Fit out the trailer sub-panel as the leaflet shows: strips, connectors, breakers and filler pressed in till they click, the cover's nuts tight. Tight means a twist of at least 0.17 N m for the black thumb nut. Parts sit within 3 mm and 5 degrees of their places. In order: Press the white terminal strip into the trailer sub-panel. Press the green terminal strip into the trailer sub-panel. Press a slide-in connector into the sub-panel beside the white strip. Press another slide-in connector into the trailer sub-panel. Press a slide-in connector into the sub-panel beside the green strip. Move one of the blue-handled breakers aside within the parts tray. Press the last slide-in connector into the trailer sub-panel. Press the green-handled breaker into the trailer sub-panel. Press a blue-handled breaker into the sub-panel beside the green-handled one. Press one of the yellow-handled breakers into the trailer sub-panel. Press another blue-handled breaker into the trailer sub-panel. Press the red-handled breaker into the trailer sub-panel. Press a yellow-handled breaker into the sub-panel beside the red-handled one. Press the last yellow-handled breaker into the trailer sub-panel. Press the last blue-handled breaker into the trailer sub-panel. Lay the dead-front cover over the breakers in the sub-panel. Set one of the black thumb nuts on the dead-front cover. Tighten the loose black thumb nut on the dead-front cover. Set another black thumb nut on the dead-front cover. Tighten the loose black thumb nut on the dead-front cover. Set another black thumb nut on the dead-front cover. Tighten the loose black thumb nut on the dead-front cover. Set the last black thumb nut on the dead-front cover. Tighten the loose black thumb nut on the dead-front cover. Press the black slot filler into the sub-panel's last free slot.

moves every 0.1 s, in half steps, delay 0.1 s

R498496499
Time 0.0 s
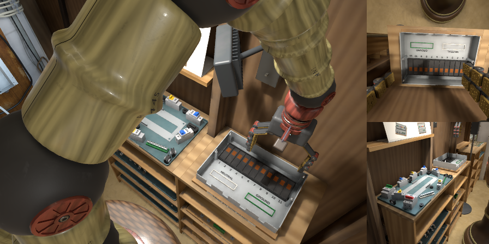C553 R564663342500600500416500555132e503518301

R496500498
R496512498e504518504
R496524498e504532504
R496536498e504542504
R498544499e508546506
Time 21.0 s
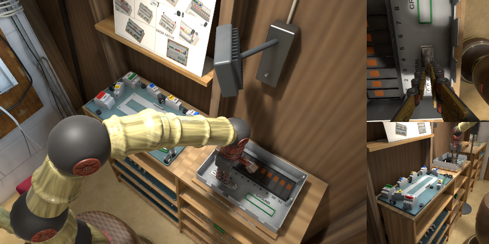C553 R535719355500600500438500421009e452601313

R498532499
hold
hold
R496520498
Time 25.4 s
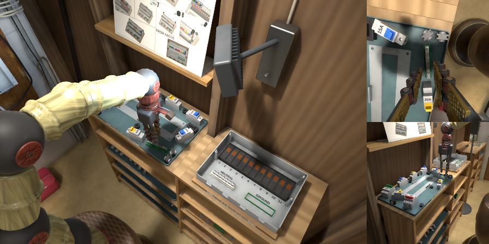C553 R471708394500600500457500410025e424595310

hold
R502496496
hold
R502498496
hold
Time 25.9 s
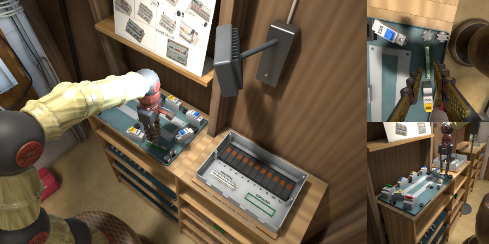C553 R471707393500600500457500410025e424595310

hold
R501510498
R499526497
R499540497
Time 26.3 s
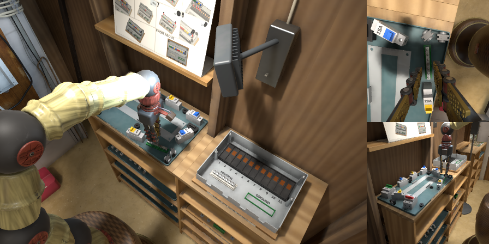C553 R471711393500600500457500410025e425595311

R498544499501500498500
R499544497
R499538497
R502526496
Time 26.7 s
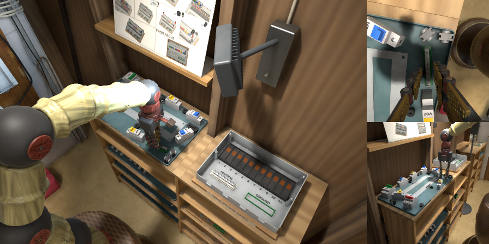C553 R471719394500600500457500410025e426596314

R500518496
R500508496
hold
hold
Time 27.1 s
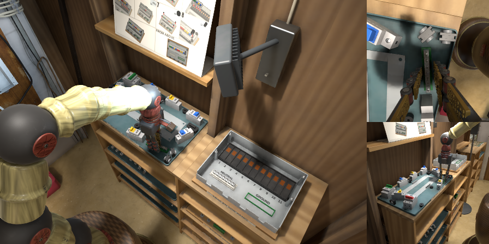C553 R471723393500600500457500410025e427597316

R501496498500500500475
hold
hold
hold
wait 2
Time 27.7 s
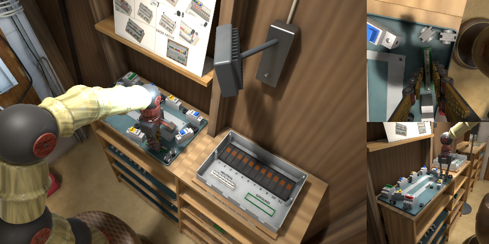C553 R471723394500600500457500410018e427597316

hold
hold
hold
hold
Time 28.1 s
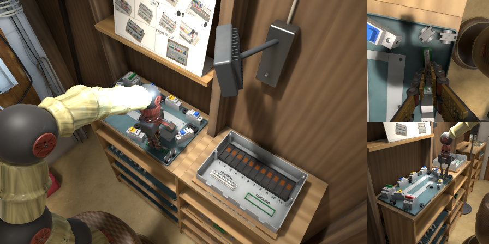C553 R471723393500600500457500410009e427597316

R499496497
R500482496
R500464491502502501500
R497448474502506501500
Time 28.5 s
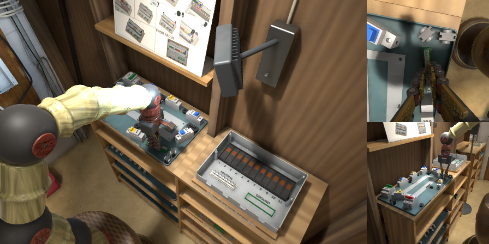C553 R471722393500600500457500410009e427597315

R500440455501510503500
R524440438501512503500
R555446431502512501500
R575458431500510500500
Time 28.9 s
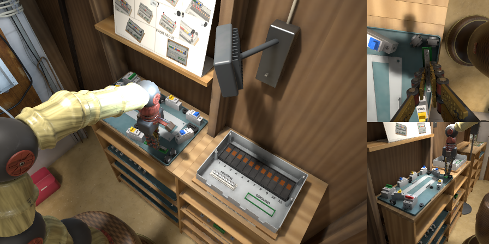C553 R474709383499600502450502413009e421594302

R585466433498506499500
R592474437499504497500
R594480438499504497500
R596484439499506497500
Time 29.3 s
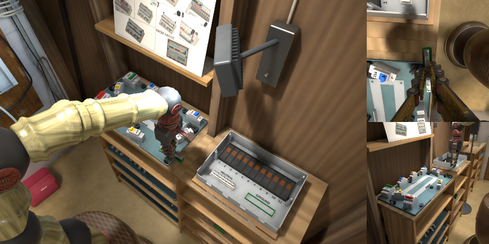C553 R490703371499600503447502415009e422593301

R597488441
R599494442497504496500
R600500443497504496500
R600504445499504497500
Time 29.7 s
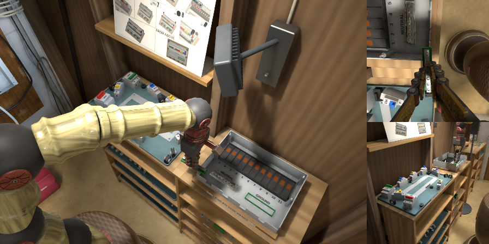C553 R510701358499600503444503417009e428594303

R600508448499504497500
R600512449499504497500
R600516449497504496500
R599518451496504498500
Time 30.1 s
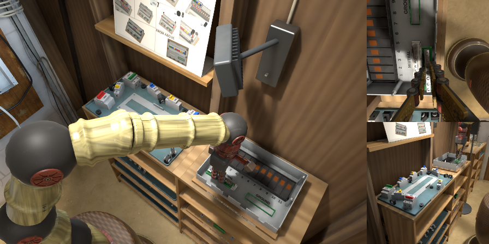C553 R535704345500600503441503419009e446597306

R597520455
R589522457496502498500
R579522464497504496500
R564520472
